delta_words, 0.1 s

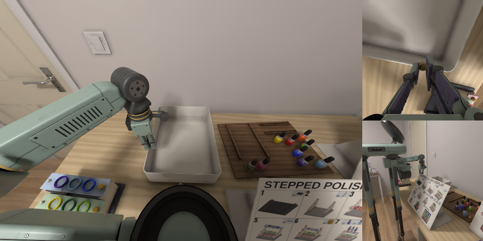R -120 400 256, 2 100 -5, 20 -5 -98, 14. Base. Camera 1348, 0 73 69, 100 0 0

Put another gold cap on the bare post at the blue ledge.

R left 55 down 1 cw 4 tipleft 1 close 14 B500500500
